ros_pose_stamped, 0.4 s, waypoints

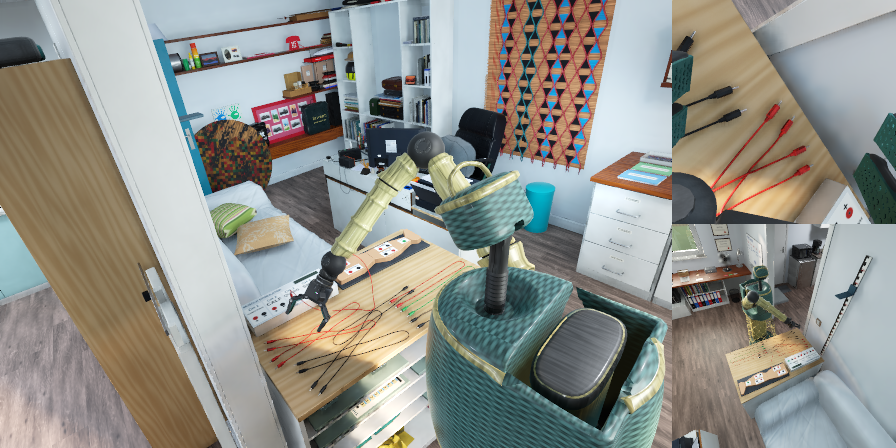R 637 168 1043, 10 66 -75, 80 39 45, 112. Base. Camera -257 654 1954, 69 -54 -48, -66 -74 -13
pose: {position: {x: 0.6374, y: 0.1684, z: 1.0433}, orientation: {x: -0.438, y: -0.826, z: -0.336, w: 0.116}}
gripper: {position: 0.1120}
base: {forward: 0.0000, left: 0.0000, turn_left: 0.000}

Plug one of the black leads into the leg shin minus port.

pose: {position: {x: 0.5814, y: 0.0914, z: 0.9794}, orientation: {x: -0.129, y: -0.956, z: -0.218, w: 0.150}}
base: {forward: 0.0001, left: 0.0000, turn_left: 0.000}
